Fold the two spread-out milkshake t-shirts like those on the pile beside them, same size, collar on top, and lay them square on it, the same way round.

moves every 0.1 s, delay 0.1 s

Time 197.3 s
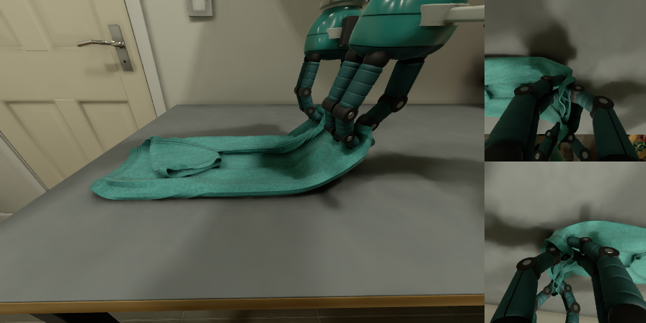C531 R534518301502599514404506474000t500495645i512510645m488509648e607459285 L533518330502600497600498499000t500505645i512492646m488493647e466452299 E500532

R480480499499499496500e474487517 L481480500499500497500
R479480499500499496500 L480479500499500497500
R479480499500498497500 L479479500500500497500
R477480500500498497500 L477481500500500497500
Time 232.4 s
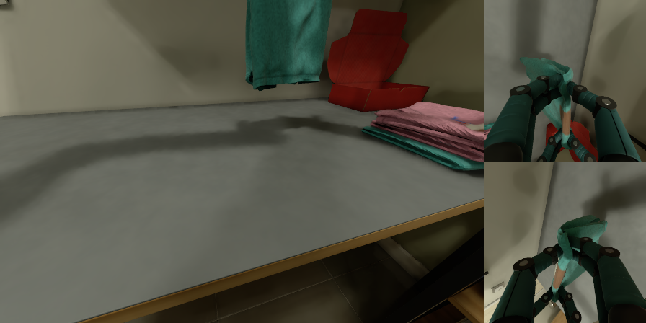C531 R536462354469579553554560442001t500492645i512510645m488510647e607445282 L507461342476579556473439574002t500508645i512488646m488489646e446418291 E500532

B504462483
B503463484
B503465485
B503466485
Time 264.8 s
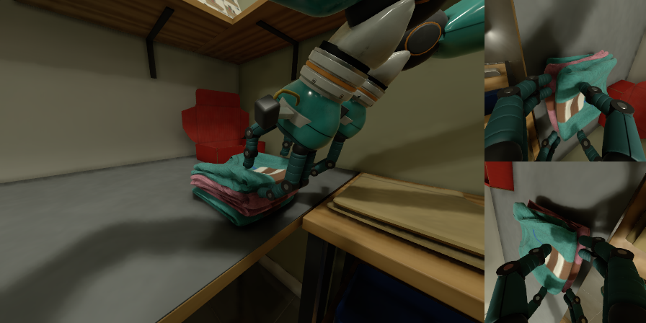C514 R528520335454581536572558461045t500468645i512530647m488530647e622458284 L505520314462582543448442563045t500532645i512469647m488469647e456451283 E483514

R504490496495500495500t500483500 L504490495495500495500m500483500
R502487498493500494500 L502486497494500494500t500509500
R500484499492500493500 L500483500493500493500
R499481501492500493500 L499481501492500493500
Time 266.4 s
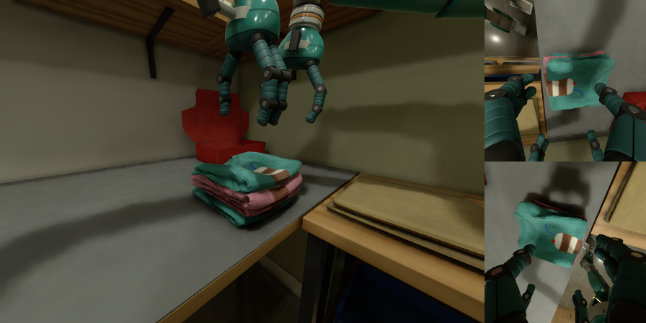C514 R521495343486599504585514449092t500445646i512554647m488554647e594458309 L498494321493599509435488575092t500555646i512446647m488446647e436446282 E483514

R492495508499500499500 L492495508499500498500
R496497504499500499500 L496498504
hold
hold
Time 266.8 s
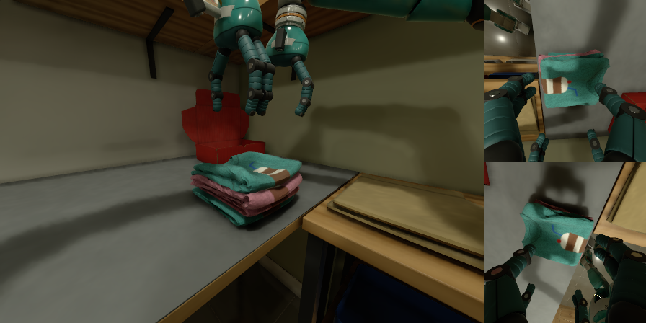C514 R517492347489599501585510448092t500445646i512554647m488554647e587457312 L494492325496600507435492576092t500555646i512446647m488446647e434446282 E483514

L500500500
Rt500497500i500503500m500503500 Lt500503500i500497500m500496500
R501499498501500501500t500489500i500511500m500511500 L501498498t500511500i500488500m500488500
R502497495t500480500i500519500m500519500 L502496495501500501500t500517500i500485500m500485500
R504494491501500501500t500484500 L503494490t500513501m500489501
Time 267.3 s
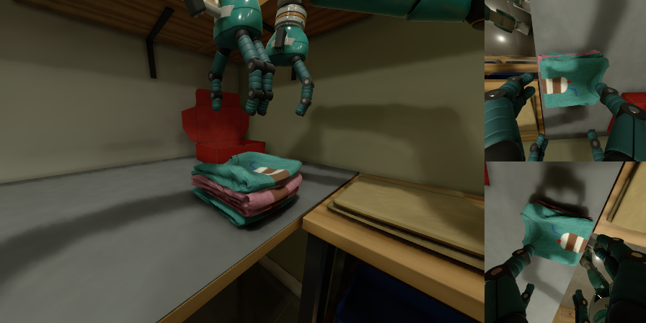C514 R517492346489599501585510448099t500441646i512557647m488557647e587457312 L494492325495600507435491576099t500558646i512442647m488442647e434445282 E483514

R505491489502500502500 L504492487502500502500i500490499m500490499
R505491488502501502500t500497499i500503500m500503500 L504491486502500502500t500506499
R506491487502500502500t500499500 L505491487502500502500t500504499
R506491487502500502500 L505492487502500502500m500498500
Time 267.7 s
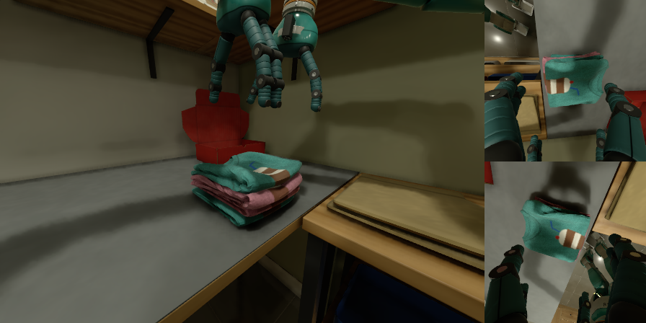C514 R519489342486599504584514448126t500425646i512574646m488574647e591455310 L495488320493599510435488575126t500572646i512427646m488428647e434443281 E483514

R506491488502500502500 L505491486502500502500
R505492488502500502500e512493492 L504491486502500502500e502486496
R505491487502500502500 L504491486502501502500e501481493
R506491487502500502500 L504491486502500502500e503481493
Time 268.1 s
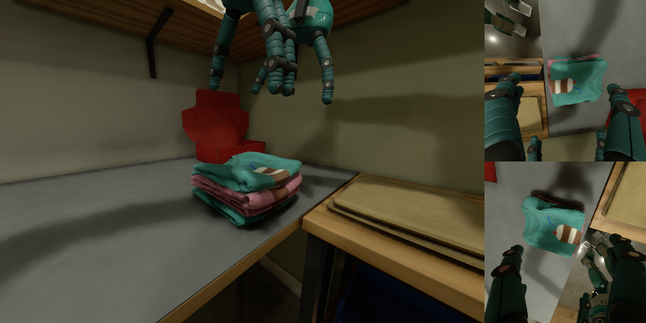C514 R521485337484598507584518449126t500425646i512574647m488574647e597453306 L497485315490599513436484575126t500575645i512426646m488426646e435438280 E483514

R505491488501500502500 L504491487501500502500e504489496
R504494491501500502500 L503494490501500502500e503495498
R503495494 L503496494e501496498
R501498496 L501498497
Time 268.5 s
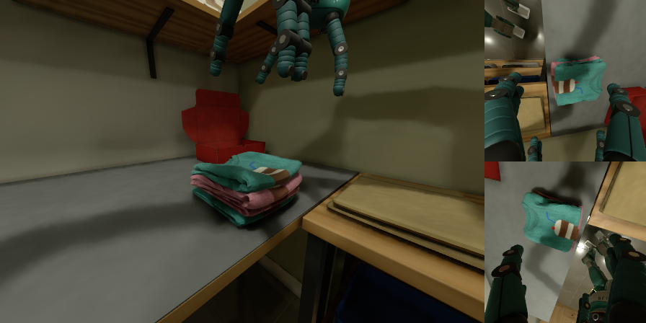C514 R524481332480598510583522449126t500425646i512574647m488574647e601451303 L499481309487598516437480575126t500576645i512426646m488426647e436433278 E483514

hold
hold
hold
hold
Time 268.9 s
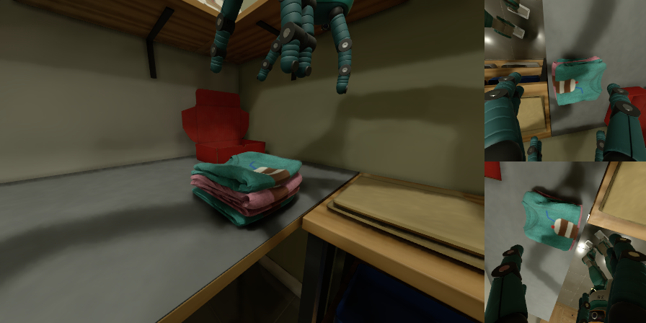C514 R524481331480597510583522449126t500425646i512574647m488574647e602451303 L499480308487598516437479575126t500576645i512426646m488426647e436432278 E483514

hold
hold
hold
hold
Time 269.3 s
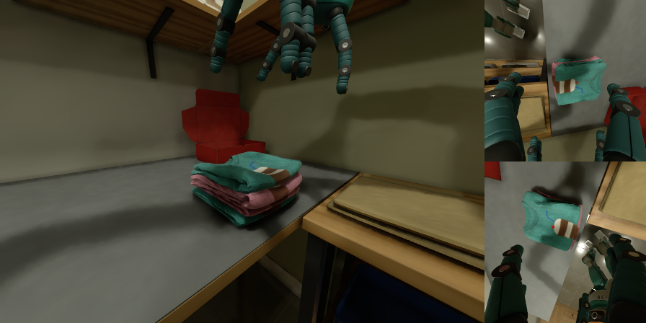C514 R524481331480597510583522449126t500425646i512574647m488574647e602451303 L499480308487598516437479575126t500576645i512426646m488426647e436432278 E483514

hold
hold
hold
hold
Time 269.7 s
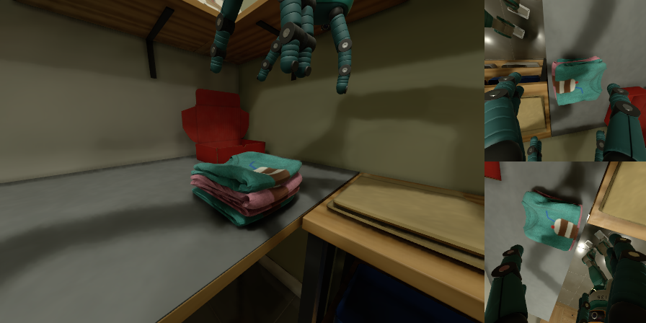C514 R524481331480597510583522449126t500425646i512574647m488574647e602451303 L499480308487598516437479575126t500576645i512426646m488426647e436432278 E483514

done
